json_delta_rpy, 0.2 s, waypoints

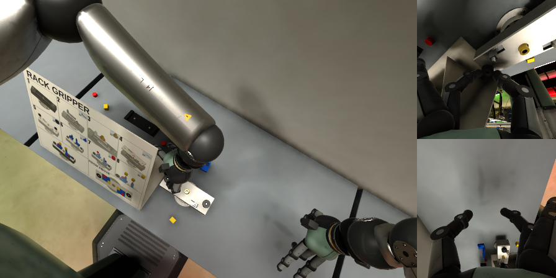R 405 -415 1006, -1 0 -100, -100 1 1, 52, tips 0 -35 145, 23 103 129, 0 34 147, -23 103 129. L 348 -16 945, -25 23 -94, -67 -74 0, 19, tips 0 20 145, 23 -103 129, 0 -16 148, -23 -102 129. Base. Camera 274 -121 1582, 37 10 -93, 51 -85 11

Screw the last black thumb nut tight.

{"right": {"position": {"x": -0.5, "y": -0.4, "z": -0.3}, "thumb": {"thumb_x": 0.0, "thumb_y": 0.0, "thumb_z": 0.3}, "index": {"index_x": 0.0, "index_y": -0.1, "index_z": 0.1}, "middle": {"middle_x": 0.0, "middle_y": -0.2, "middle_z": 0.0}, "ring": {"ring_x": 0.0, "ring_y": 0.0, "ring_z": 0.1}}, "left": {"position": {"x": -1.6, "y": -1.7, "z": -0.2}, "rotation": {"roll": 0.1, "pitch": -0.1, "yaw": -29.9}, "grip": 0.00, "thumb": {"thumb_x": 0.0, "thumb_y": -7.0, "thumb_z": -2.5}, "index": {"index_x": 0.0, "index_y": 6.2, "index_z": 5.3}, "middle": {"middle_x": 0.0, "middle_y": 7.8, "middle_z": -4.0}, "ring": {"ring_x": 0.0, "ring_y": 4.4, "ring_z": 3.9}}, "base": {"forward": 0.0, "left": -0.1, "turn_left": 0.0}}
